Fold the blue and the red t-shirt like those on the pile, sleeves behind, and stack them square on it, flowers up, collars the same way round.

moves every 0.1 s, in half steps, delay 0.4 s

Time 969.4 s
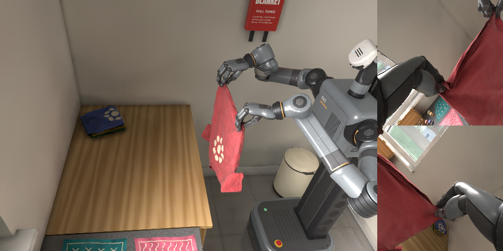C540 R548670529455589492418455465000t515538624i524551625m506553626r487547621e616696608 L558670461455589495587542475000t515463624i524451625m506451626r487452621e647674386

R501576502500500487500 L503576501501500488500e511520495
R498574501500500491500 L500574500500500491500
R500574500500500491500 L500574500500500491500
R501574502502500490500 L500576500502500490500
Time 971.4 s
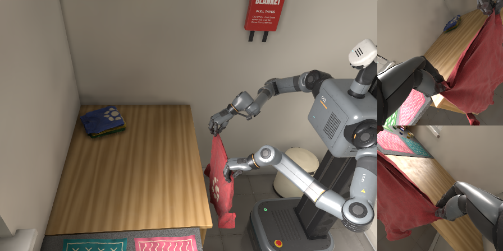C540 R550745530486599498408486463000t515539624i524551625m506553626r487547621e637719609 L561745462486599498596513477000t515462624i524451625m506451626r487452621e652701389

hold
hold
hold
hold
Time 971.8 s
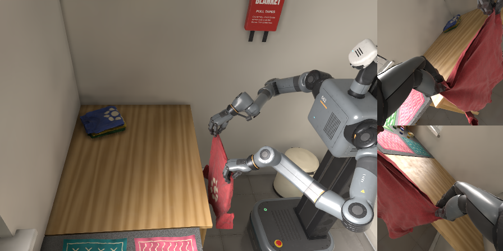C540 R550746530486599498408486463000t515539624i524551625m506553626r487547621e637719609 L560746462486599498596513477000t515462624i524451625m506451626r487452621e652702390

hold
hold
hold
hold
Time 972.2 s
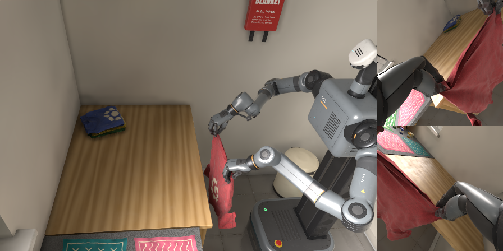C540 R550746530486599498408486463000t515539624i524551625m506553626r487547621e637719609 L560746462486599498596513477000t515462624i524451625m506451626r487452621e652702390

hold
hold
hold
hold
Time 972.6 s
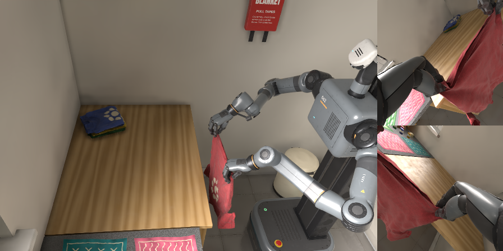C540 R550746530486599498408486463000t515539624i524551625m506553626r487547621e637719609 L560746462486599498596513477000t515462624i524451625m506451626r487452621e652702390

hold
hold
hold
hold
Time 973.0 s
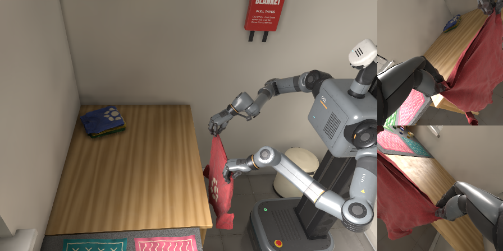C540 R550746530486599498408486463000t515539624i524551625m506553626r487547621e637719609 L560746462486599498596513477000t515462624i524451625m506451626r487452621e652702390

hold
hold
hold
hold
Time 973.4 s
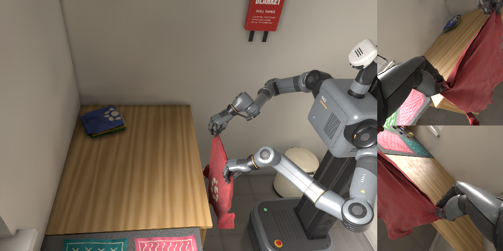C540 R550746530486599498408486463000t515539624i524551625m506553626r487547621e637719609 L560746462486599498596513477000t515462624i524451625m506451626r487452621e652702390

hold
hold
hold
hold
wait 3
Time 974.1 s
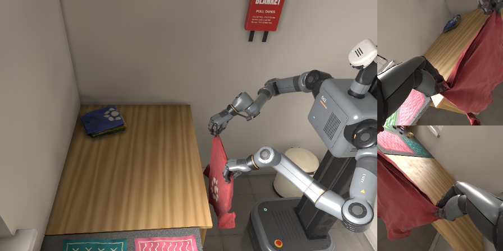C540 R550746530486599498408486463000t515539624i524551625m506553626r487547621e637719609 L560746462486599498596513477000t515462624i524451625m506451626r487452621e652702390

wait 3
B502500500
B510500500
B522500500
R493504499501500497500 B534500500
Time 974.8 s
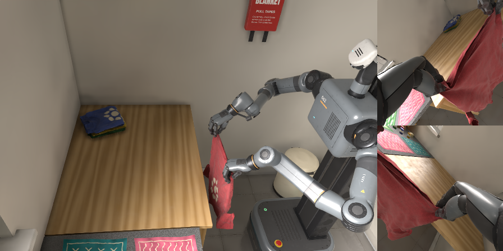C540 R550746530486599498408486463000t515539624i524551625m506553626r487547621e637719609 L560746462486599498596513477000t515462624i524451625m506451626r487452621e652702390

B545500500
B553500500
B559500500
B563500500
